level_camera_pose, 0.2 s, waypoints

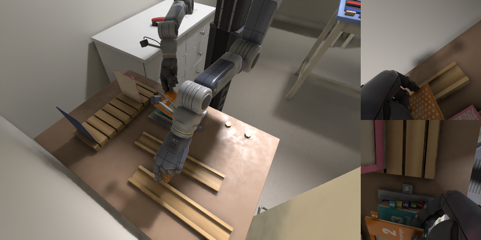R -37 495 536, 27 36 -89, -30 91 28, 6, tips 14 36 124, 24 57 126, 5 57 126, -10 43 56, -22 42 51. L -34 505 211, -1 100 -1, 51 1 86, 56, tips 15 1 125, 15 -96 126, 6 -44 68, -10 -41 61, -21 -40 55. Base. Camera 571, 1 79 61, 100 -1 0
R491624384527536411470591528006t500500500i500500500m500500500r500500500l500500500 L492626303499600499551501586056t500500500i500500500m500500500r500500500l500500500 B500500500

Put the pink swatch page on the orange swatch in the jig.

R489624388526537411470591529016t500496500i500505500m500506500r500498504l500498503 L493624319500600500550500587042t500497500i500503501r500501500 B501499500
